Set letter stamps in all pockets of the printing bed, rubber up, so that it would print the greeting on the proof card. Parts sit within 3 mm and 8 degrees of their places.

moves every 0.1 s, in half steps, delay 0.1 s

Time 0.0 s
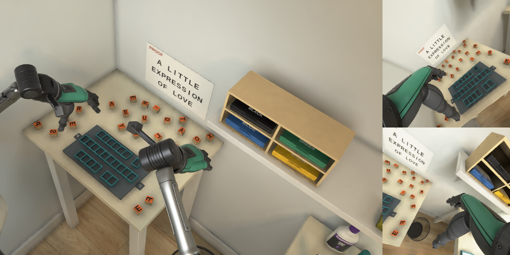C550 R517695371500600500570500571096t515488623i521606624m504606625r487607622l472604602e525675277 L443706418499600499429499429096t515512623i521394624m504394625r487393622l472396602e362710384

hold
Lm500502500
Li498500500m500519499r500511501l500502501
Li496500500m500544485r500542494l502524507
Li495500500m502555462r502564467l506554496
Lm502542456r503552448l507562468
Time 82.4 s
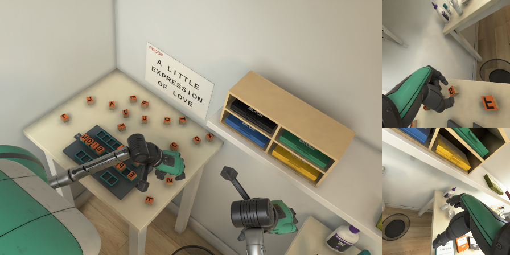C550 R566694339500600500587500549096t515488623i521606624m504606625r487607622l472604602e548674246 L513754403498598520400499495021t515478624i516428625m506457574r490459566l478461560e414729367

L501514498t500496500i500503500
L498518499
L498516499i499504500
L500512500t499497500i499503500
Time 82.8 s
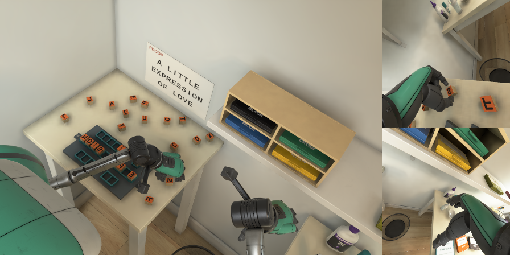C550 R566695339500600500587500549096t515488623i521606624m504606625r487607622l472604602e548675246 L513756403498598521400499495017t515475624i516430625m507457574r490459566l478461560e414730367

L500508500i500504500
Lt500497500i500504500
Li500504500
Lt500497500i500504500
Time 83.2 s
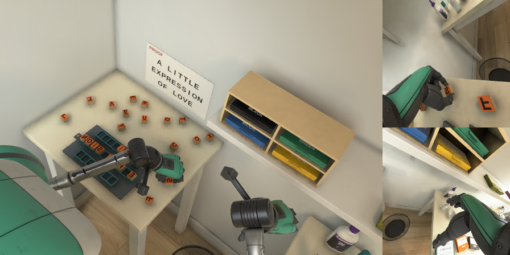C550 R566695339500600500587500549096t515488623i521606624m504606625r487607622l472604602e548675246 L513758403498598521400499495012t515472624i515435625m507457574r490459566l478461560e414730366

Lt501500500i500502500
L500494500t501494499i501506498m500500499r500500498l501500499
L500486500t501489497i502511496m500500497r500500497l501500497
L500476500t501487497i502513496
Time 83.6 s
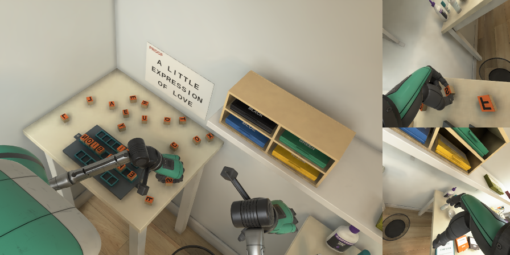C550 R566695339500600500587500549096t515488623i521606624m504606625r487607622l472604602e548675246 L513757403498598521400499495010t515472624i515437625m507457573r490459565l479461559e414730366

L497468501500498500500t501486496m500500497r500500497l501500497
L488464504500494500500m500500497r500500497l501499497
L472464510500486500500m500500497
L441468520500474500500m500500497r500500497l500500498
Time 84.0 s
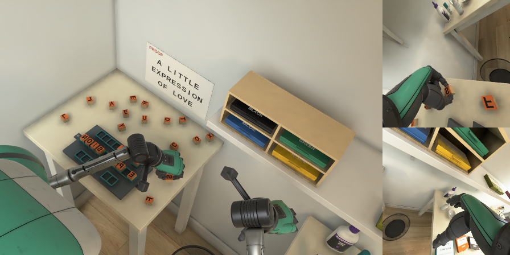C550 R566695339500600500587500549096t515488623i521606624m504606625r487607622l472604602e548675246 L511751403497598521400499492009t515471624i515437625m507457570r490460561l479460555e413729367

L412474530500460500500i502513496m500500497l500500498
L389486539500450500500e439504454
L376494544500442500500m500500497r500499497l500499498
L368500546500440500500
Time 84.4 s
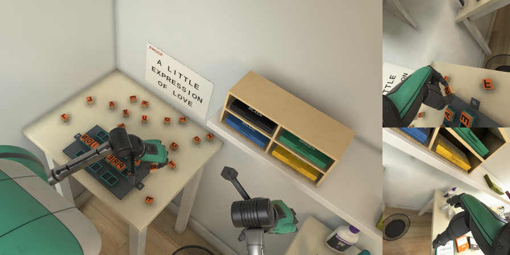C550 R566695339500600500587500549096t515488623i521606624m504606625r487607622l472604602e548675246 L493747410492598519407499463009t515471624i516437625m507456566r490460559l479460553e401730359

L368500546501440503500
L379504544501444503500m500499498r500499499l500499499
L397508539501452503500
L426508527501464503500
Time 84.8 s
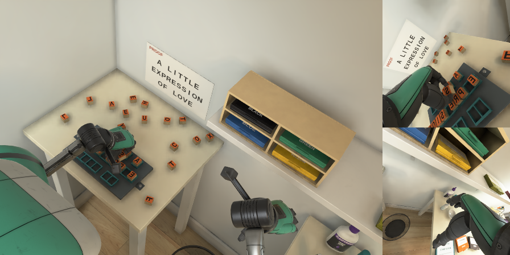C550 R566694339500600500587500549096t515488623i521606624m504606625r487607622l472604602e548675246 L467747419485598514429499430009t515471624i516437625m507456564r490458557l478459551e393729348

L453506516499478502500t500488497r499499499
L477504509500490500500
hold
L500500500501498503500
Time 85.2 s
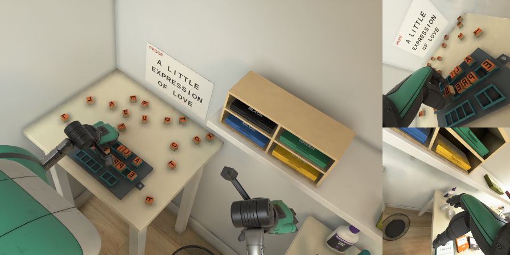C550 R566695339500600500587500549096t515488623i521606624m504606625r487607622l472604602e548675246 L458748422483598512439499421010t515471624i516437625m507455563r490458556l478458551e391729345

hold
hold
hold
L500504500500496500500
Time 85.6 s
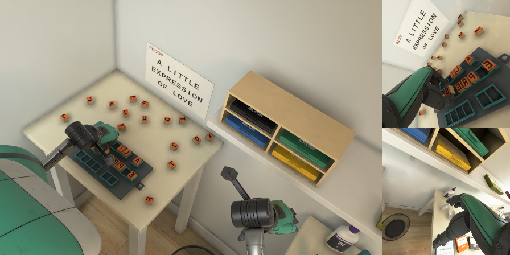C550 R566695339500600500587500549096t515488623i521606624m504606625r487607622l472604602e548675246 L458748422482598512440499420010t514471624i516437625m507455563r489457556l478458551e392729345

L502508501500494500500
L502510501500494500500
L502510501
L500510500
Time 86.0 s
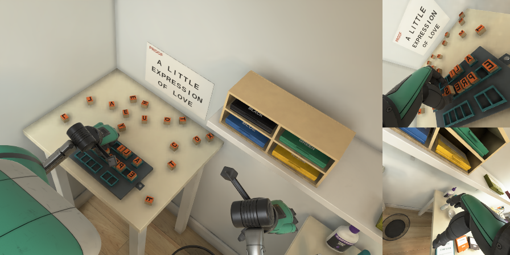C550 R566695339500600500587500549096t515488623i521606624m504606625r487607622l472604602e548675246 L458750422481598511443498418010t514471624i516437625m507455563r489457556l478458551e393729345

L500510500t502487496i502512496
L500510500
L500512500
L500512500
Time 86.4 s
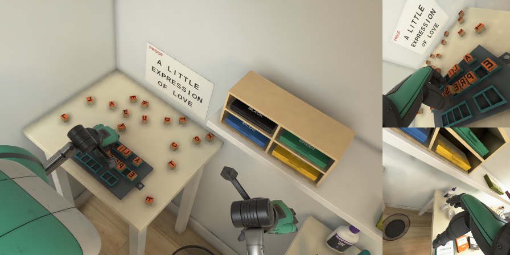C550 R566695339500600500587500549096t515488623i521606624m504606625r487607622l472604602e548675246 L458752422481598511443499418009t515471624i516437625m507455563r489457556l478458551e393729344

L500510500
L500510500
L501510498
hold
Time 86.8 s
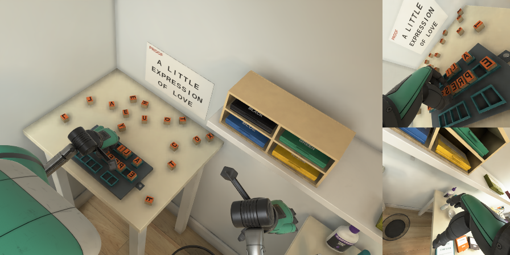C550 R566695339500600500587500549096t515488623i521606624m504606625r487607622l472604602e548675246 L458754422481598511443498418009t515471624i516437625m507455563r489457556l478458551e392729343

hold
hold
L500500500t501494499i501506499
L500502500t501500500i500501500
Lt500501500i500499500
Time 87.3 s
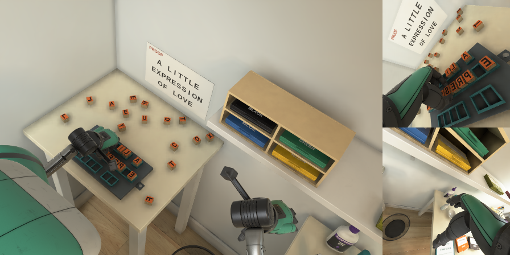C550 R566695339500600500587500549096t515488623i521606624m504606625r487607622l472604602e548675246 L459755422482598511443499418010t514471624i516436625m507455563r489457556l478458551e392729343

L500498500t500502500i500499500
L500494500t500502500i500498500
L500486500t500502500i500497500
L498478499t500503500i500497500
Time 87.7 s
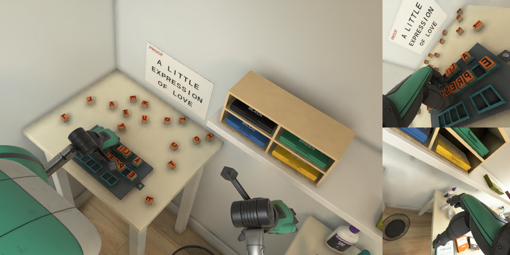C550 R566695339500600500587500549096t515488623i521606624m504606625r487607622l472604602e548675246 L459754422482598511443499418014t514474624i516434625m507455563r489457556l478458551e392729343

L500472500i500497500m500501504r500500503l500501501
L509472508499496497500t501502500i500497500m500501506r500501504l501502505
L524478518498492496500m499500507r500502507l500501504
L546488536496484492500t501501500m499500506l500501503
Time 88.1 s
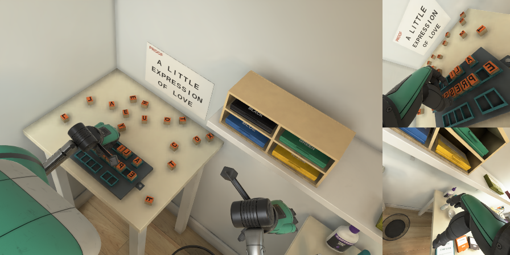C550 R566694339500600500587500549096t515488623i521606624m504606625r487607622l472604602e548675246 L461748423483598510445499416018t515476624i516430625m507456568r490459560l478460555e396730347

L566496552492476490500i499499500m500500505r500499503l500500502
L584500569493470486500m500500502r500500502
L595500577494466484500m500500502r500500502l501500502
L599498579495464482500
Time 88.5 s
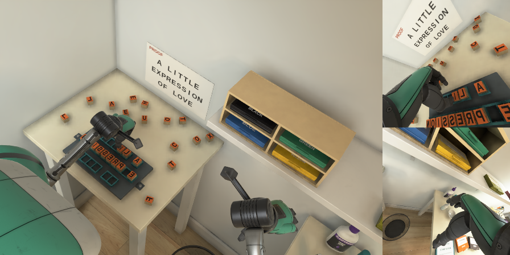C550 R566695339500600500587500549096t515488623i521606624m504606625r487607622l472604602e548675246 L477748436490600502463498407019t515477624i515429625m506457573r490459564l478460557e415733359

L600498577496464481500m500500502r500500502l501500502
L600498577497464479500r500501501
L600500577499464480500
L600504577499464480500l500500501
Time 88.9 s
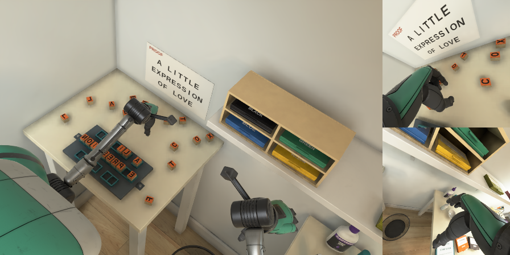C550 R566695339500600500587500549096t515488623i521606624m504606625r487607622l472604602e548675246 L495748450502600498484498401019t515477624i515429625m506457574r490460566l479460559e433729367

L598508576502464479500
L591512569503466481500
L579518558504472483500
L557522541503480488500
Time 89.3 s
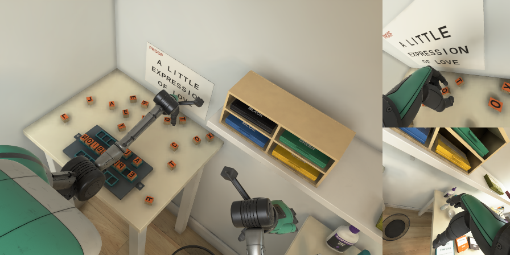C550 R566695339500600500587500549096t515488623i521606624m504606625r487607622l472604602e548675246 L517751466516599500511499401019t515477624i515429625m506457574r490460566l478460559e456715377

L534522525503488492500
L515514513503494495500
hold
hold
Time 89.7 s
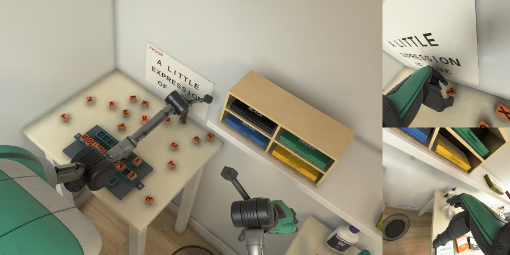C550 R566695339500600500587500549096t515488623i521606624m504606625r487607622l472604602e548675246 L522754470520598503517499401019t515477624i515429625m506457574r490460566l478460559e460710380

L499502497500500500500
Lt500499501i500503500
L500508500t500497501i500505500
L500512500t500496500i500505500
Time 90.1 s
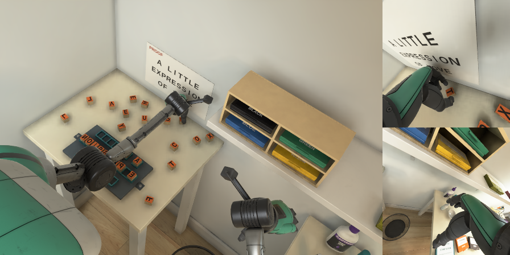C550 R566695339500600500587500549096t515488623i521606624m504606625r487607622l472604602e548675246 L522754470520598503517499401017t515476625i515431625m506457574r490460566l478460559e459710380

L498516499t500495500i500505500
L498516499t500495500i500505500
L500512500t500496500i501505500
L500506500t500496500i501506500
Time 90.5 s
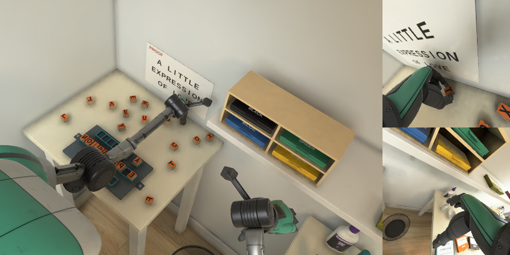C550 R566695339500600500587500549096t515488623i521606624m504606625r487607622l472604602e548675246 L522758470520598503517499401009t515470625i515437626m506457574r490460566l478460559e459710380

Li501506500
Lt500495498i500505498m500500499
L500502500t501489497i501509497m500500497r500499498l501500498
L500500500t501484495i502513495r500500497
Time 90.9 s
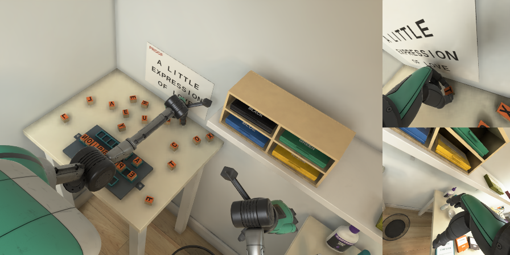C550 R566695339500600500587500549096t515488623i521606624m504606625r487607622l472604602e548675246 L522758470520598503517500401007t515470624i516439626m506457574r490460566l478460559e459710380

L500494500t501485496m500500497l501500497
L500488500i502514495m500500497r500500497
L500476500m500500497r500500497l501500498
L498466499m500500497l500500498
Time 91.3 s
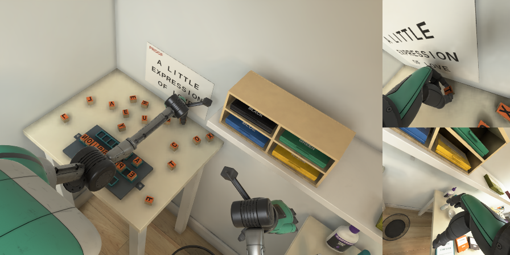C550 R566695339500600500587500549096t515488623i521606624m504606625r487607622l472604602e548675246 L522756470520598503517499401006t515469624i515439625m506456570r490460562l479460556e459710380

L488462492500496500500m500500497r500500497l500500498
L472466484500490500500
L445470470500480500500m500500497r500499497l500499498e468540476
L421476456500472500500e445552475
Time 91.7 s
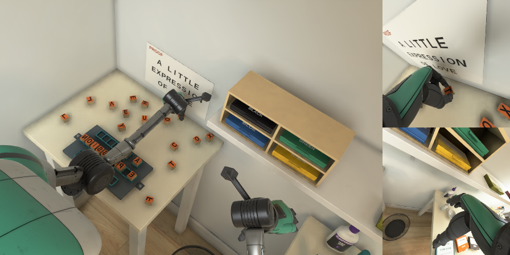C550 R566695339500600500587500549096t515488623i521606624m504606625r487607622l472604602e548675246 L518749468520598504521500402006t515469624i515439625m507456567r490460559l479460554e458712378

L401486443499466502500m500500497r500499498l500499498e434558465
L390494435499462502500e426554462
L383500430497458501500e420550461
L382500432498458499500m500499499r500499499l500499499e427542455
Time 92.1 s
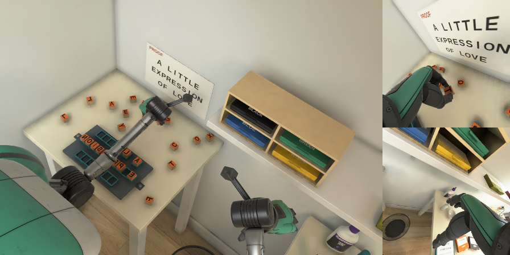C550 R566694339500600500587500549096t515488623i521606624m504606625r487607622l472604602e548675246 L498746456518598509545500411006t515469624i515439625m507456564r490459557l478459552e445724371

L382502432499456502500e428534456
L383502433499458502500e426526462
L392504439499462502500r499499499e435520461
L407508449499466502500e451516458
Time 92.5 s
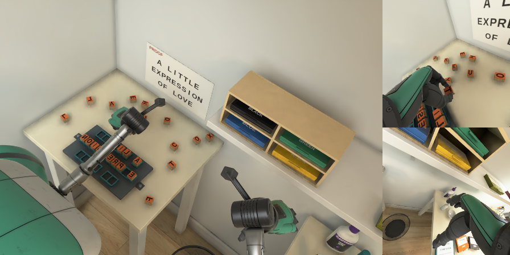C550 R566695339500600500587500549096t515488623i521606624m504606625r487607622l472604602e548675246 L471747441515598515571500430007t515469624i515439625m507455563r490458556l478458551e426733360

L434518462499474502500
L458526476499484502500
L481520489
hold
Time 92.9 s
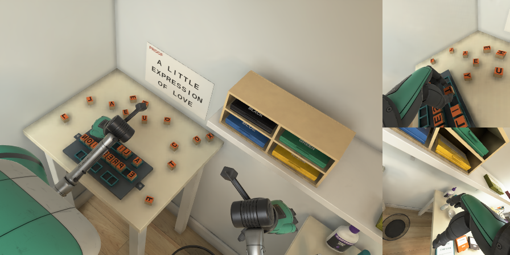C550 R566695339500600500587500549096t515488623i521606624m504606625r487607622l472604602e548674246 L461750436512598516579500439007t515469624i515439625m507455563r489458556l478458551e422734354

hold
hold
L500500500497498501500
L499502502497496501500
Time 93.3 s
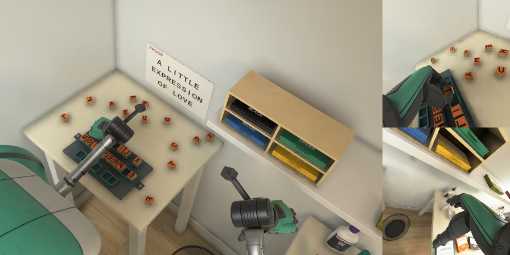C550 R566695339500600500587500549096t515488623i521606624m504606625r487607622l472604602e548674246 L461751435512598516580500440007t515469624i515439625m507455563r489458556l478458551e421734353

L497506501500494500500
L497508501
L498510499
L500508500
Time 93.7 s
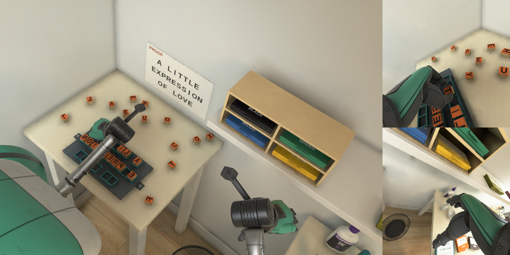C550 R566695339500600500587500549096t515488623i521606624m504606625r487607622l472604602e548674246 L460752436511598516581500442007t515469624i515439625m507455563r489458556l478458551e422734353

L500508500
L500508500
L500508500
hold
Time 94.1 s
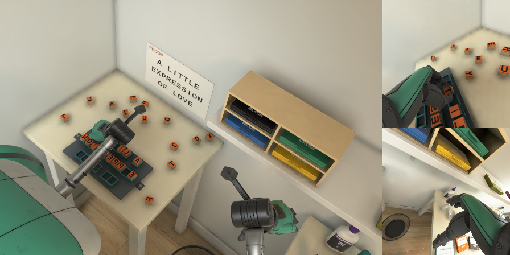C550 R566695339500600500587500549096t515488623i521606624m504606625r487607622l472604602e548674246 L461754436511598516581500442007t515469624i515439625m507455563r489458556l478458551e422734353

hold
L500500500
Lt502485496r500499500
Lt502489497i502510497
Lt500496499i500503499
L500500500t500501500i500499500r500501500
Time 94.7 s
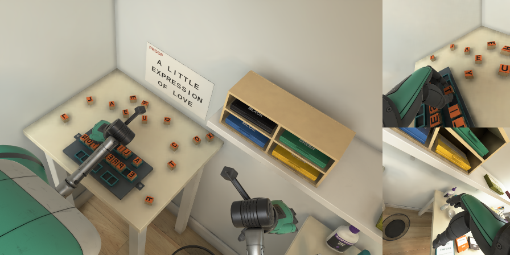C550 R566695339500600500587500549096t515488623i521606624m504606625r487607622l472604602e548674246 L461755436511598516581500442007t516469624i516439625m507455563r490457556l478458551e422734352

Lt500502500i500499500
Lt500502500i500499500
L500494500t500502500i500498500
L500486500t500505500i500494500m500500502r500500501l500501501
L500476500t500506500i500493500m500500504r500502503l500500503
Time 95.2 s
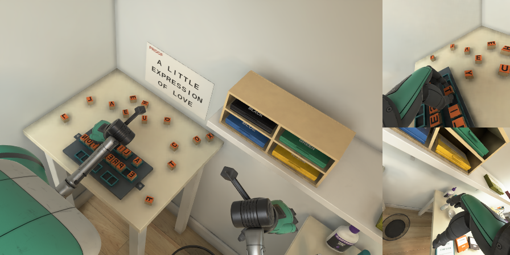C550 R566695339500600500587500549096t515488623i521606624m504606625r487607622l472604602e548674246 L461754436511598516581500442011t515472624i515436626m507455563r490458556l478458551e422734353

L499472502m500501504r500501506l500501504
L501474513500504500500m500500506l501503504
L506480531500510500500m500500506r500500503l501502505
L513490559500520500500m500500506r500500502
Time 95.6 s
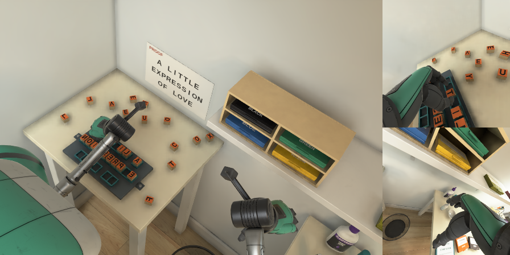C550 R566695339500600500587500549096t515488623i521606624m504606625r487607622l472604602e548674246 L461749437512598516580500440019t515477624i515430626m507456569r490460562l478461556e423734356

L518496587500528500500m500501504r500500502e503482560
L523500612500534500500r500500502l501500502e504474575
L527500627500540500500r500500502e510464582
L529502636501542498500r500500502e514456582
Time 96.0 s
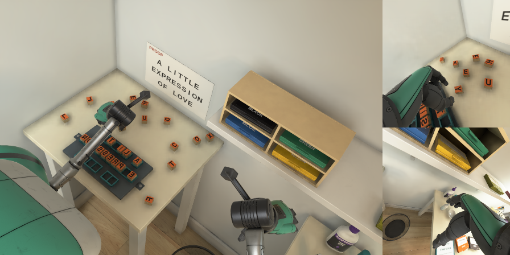C550 R566695339500600500587500549096t515488623i521606624m504606625r487607622l472604602e548675246 L465748456514598512566500425019t515477624i515429626m507457574r490460564l479461559e425728370

L528506633501542498500e516450581
L526512622501540498500
L523516605501534498500
L516520576504524498500
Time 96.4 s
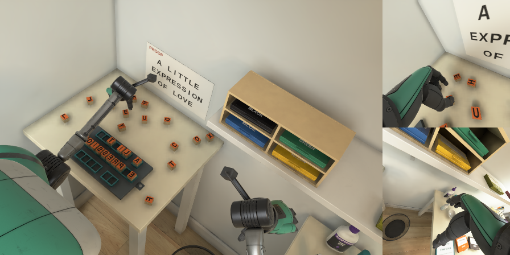C550 R566695339500600500587500549096t515488623i521606624m504606625r487607622l472604602e548675246 L471750482517598507542499409019t515477624i515429626m507457574r490460566l479461560e429717386

L509520547504514498500
L505514521503508499500
L503504507
hold
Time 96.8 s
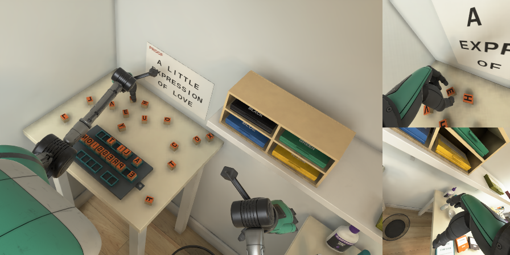C550 R566695339500600500587500549096t515488623i521606624m504606625r487607622l472604602e548675246 L473754491518598506533499406019t515477624i515429626m507457574r490460566l479461560e431714390

hold
L500508500t500495500i500505500
L500514500
L500518500t500495500i500505500
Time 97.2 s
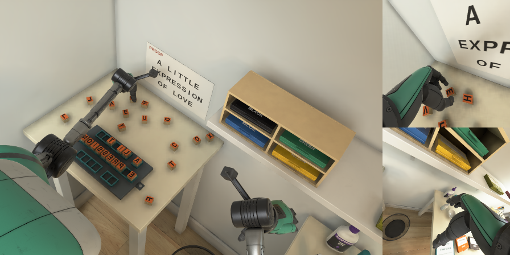C550 R566695339500600500587500549096t515488623i521606624m504606625r487607622l472604602e548675246 L473755491519598506533500406014t515474625i515433626m507457574r490460566l479461560e431714389

L500516500t500495500i500506500
L500512500t500496500i500506500
L500506500t499496500i500506500
Lt500500499i500502499
